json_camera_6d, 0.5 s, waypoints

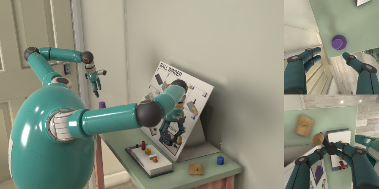R 123 196 1471, -13 95 28, -92 -1 -39, 17, tips 0 -18 145, 12 15 146, -12 16 147. L -266 -19 2032, 18 80 57, 6 57 -82, 55, tips 0 37 145, 12 -35 147, -12 -36 147. Base. Camera 1722, -3 -94 -33
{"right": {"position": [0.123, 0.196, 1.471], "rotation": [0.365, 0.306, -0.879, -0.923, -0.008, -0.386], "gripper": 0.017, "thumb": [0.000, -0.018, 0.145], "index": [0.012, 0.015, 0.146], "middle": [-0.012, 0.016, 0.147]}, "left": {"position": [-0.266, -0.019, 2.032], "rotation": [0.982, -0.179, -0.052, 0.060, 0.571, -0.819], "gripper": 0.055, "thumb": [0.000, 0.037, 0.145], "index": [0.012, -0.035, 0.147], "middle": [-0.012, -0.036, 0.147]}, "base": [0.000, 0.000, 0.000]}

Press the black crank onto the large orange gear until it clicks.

{"right": {"position": [0.073, 0.225, 1.485], "rotation": [0.014, 0.317, -0.948, -0.999, -0.025, -0.023], "gripper": 0.002, "thumb": [0.000, 0.006, 0.133], "index": [0.012, -0.003, 0.138], "middle": [-0.012, -0.006, 0.137]}, "left": {"position": [-0.266, -0.019, 2.033], "rotation": [0.982, -0.179, -0.052, 0.061, 0.571, -0.819], "gripper": 0.055, "thumb": [0.000, 0.037, 0.146], "index": [0.012, -0.035, 0.147], "middle": [-0.012, -0.035, 0.147]}, "base": [0.000, 0.000, 0.000]}
